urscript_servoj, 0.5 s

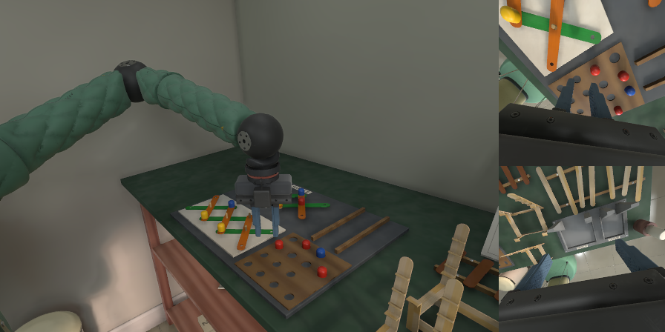R joints -19 123 23 104 120 -83 25, 679 -511 254, 0 0 -100, 0 -100 0, 110. L joints 110 33 -107 119 -78 77 -49, 628 29 69, 0 1 -100, 75 -66 -1, 26. Torso joints 461. Base. Camera 309 -446 422, 49 80 -34, 83 -55 -9
servoj([-0.3331, 2.1505, 0.4017, 1.8205, 2.0988, -1.4453, 0.4311]) # right
rq_move(0) # right
servoj([1.9267, 0.5790, -1.8671, 2.0794, -1.3597, 1.3496, -0.8638]) # left
rq_move(194) # left
set_torso([0.461])
set_base([0.000, 0.000, 0.0000])

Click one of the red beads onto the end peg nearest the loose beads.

servoj([-0.3331, 2.1505, 0.4015, 1.8235, 2.0979, -1.4431, 0.4336]) # right
servoj([1.8813, 0.3748, -1.8416, 1.9073, -1.3516, 1.3312, -0.8292]) # left
set_torso([0.463])
set_base([0.000, 0.000, -0.0006])
